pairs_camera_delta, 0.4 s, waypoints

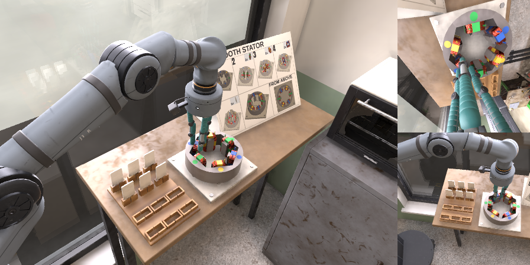R 1 30 911, -7 74 67, 95 26 -19, 25. Base. Camera 727, 6 -74 -67

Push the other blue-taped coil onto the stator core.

position x=-5 y=-1 z=+2 rotation rx=-0.1 ry=-0.2 rz=+0.1 grip=-10 | base forward=+0 left=+0 turn_left=+0.0
